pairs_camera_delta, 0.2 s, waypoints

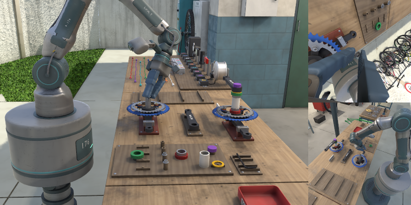R -25 -29 1239, -35 92 -19, -49 -36 -79, 14. Base. Camera 513, 0 -95 -32

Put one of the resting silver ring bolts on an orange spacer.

position x=-37 y=-82 z=+83 rotation rx=+1.6 ry=+0.2 rz=-0.6 grip=-5 | base forward=+0 left=+0 turn_left=+0.0
